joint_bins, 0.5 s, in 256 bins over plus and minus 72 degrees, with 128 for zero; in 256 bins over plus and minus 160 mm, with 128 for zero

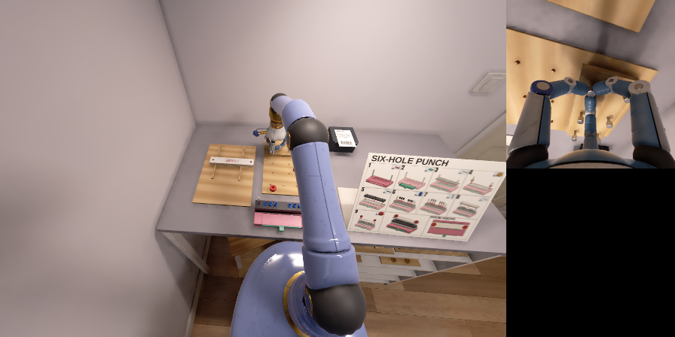R joints -11 58 -2 57 2 65 23, 664 109 38, 0 1 -100, 97 -25 0, 8, tips 0 -12 132, 11 6 132, -11 6 132. Torso joints 596. Base. Head 5 52. Camera 16 157 704, 62 5 -78, 8 -100 0

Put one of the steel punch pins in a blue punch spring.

127 118 128 136 128 130 129 0 128 128 128 128 128 128 128 128 128 128 128 128 128 128 128
